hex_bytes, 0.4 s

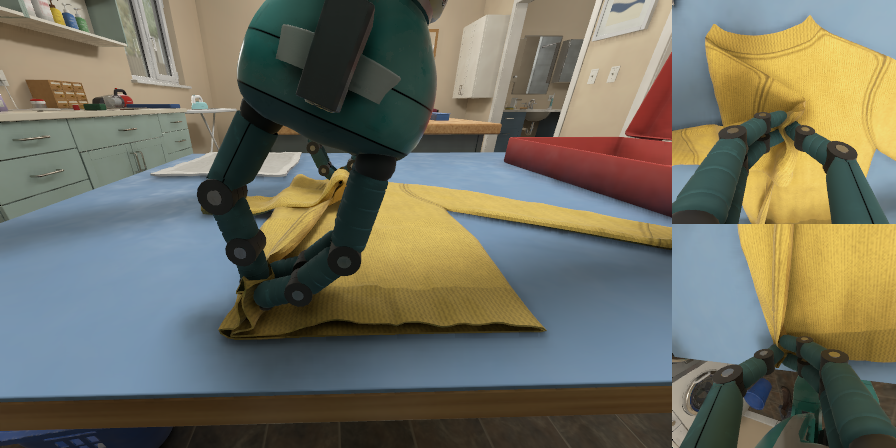R -41 95 141, -38 93 0, 92 38 -10, 0, tips 0 -8 146, 12 3 147, -12 4 147. L 6 92 392, 0 100 -1, 100 0 -7, 0, tips 0 9 145, 12 -5 147, -12 -5 147. Base. Head 0 24. Camera 131, 0 41 91, 100 0 0

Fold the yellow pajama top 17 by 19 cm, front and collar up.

7F67AE823800800800FFF80080080080080080080080080080376580D81E7FF801FFF800800800800800800800800800800800800800800
